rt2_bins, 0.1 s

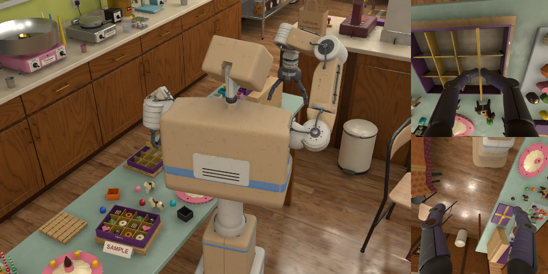R 385 -139 443, 0 0 -100, 0 100 0, 126, tips 0 -74 146, 0 74 147. L 460 496 60, -5 2 -100, 97 -24 -6, 0, tips 0 8 145, 0 -6 146. Base. Camera -1256 -324 1298, 80 26 -54, 30 -95 -3

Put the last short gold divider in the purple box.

0 128 128 128 128 128 128 0 128 128 128 128 128 128 128 128 125 128 128 128 255 128 128 128 128 128 128 128 128 128
